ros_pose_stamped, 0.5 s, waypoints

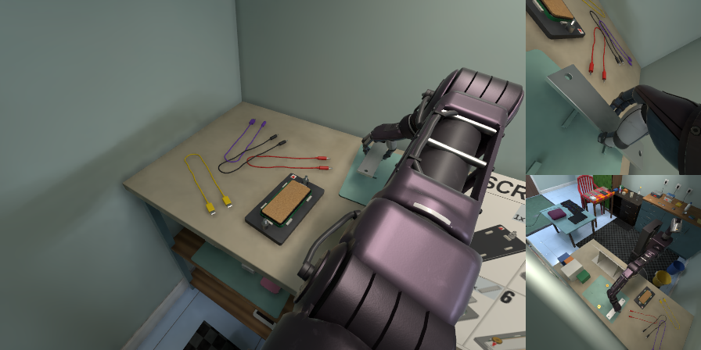R 167 -720 912, 3 -19 -98, 100 5 2, 38, tips 13 13 105, 19 64 105, 5 64 105, -9 35 47, -18 35 43. Base. Head -53 44. Camera 99 -68 1364, 43 -57 -70, -80 -60 0
pose: {position: {x: 0.1668, y: -0.7202, z: 0.9122}, orientation: {x: 0.687, y: 0.720, z: -0.061, w: 0.076}}
gripper: {position: 0.0381}
thumb: {thumb_x: 0.0126, thumb_y: 0.0131, thumb_z: 0.1045}
index: {index_x: 0.0194, index_y: 0.0638, index_z: 0.1053}
middle: {middle_x: 0.0049, middle_y: 0.0637, middle_z: 0.1049}
ring: {ring_x: -0.0087, ring_y: 0.0353, ring_z: 0.0468}
little: {little_x: -0.0183, little_y: 0.0348, little_z: 0.0425}
base: {forward: 0.0000, left: 0.0000, turn_left: 0.000}
head: {pan: -0.922, tilt: 0.768}

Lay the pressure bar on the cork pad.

pose: {position: {x: 0.2116, y: -0.6184, z: 0.9287}, orientation: {x: 0.694, y: 0.713, z: -0.062, w: 0.076}}
gripper: {position: 0.0235}
thumb: {thumb_x: 0.0141, thumb_y: 0.0431, thumb_z: 0.0956}
index: {index_x: 0.0180, index_y: 0.0471, index_z: 0.1013}
middle: {middle_x: 0.0046, middle_y: 0.0482, middle_z: 0.1000}
ring: {ring_x: -0.0089, ring_y: 0.0354, ring_z: 0.0467}
little: {little_x: -0.0179, little_y: 0.0349, little_z: 0.0424}
base: {forward: -0.0001, left: 0.0000, turn_left: 0.000}
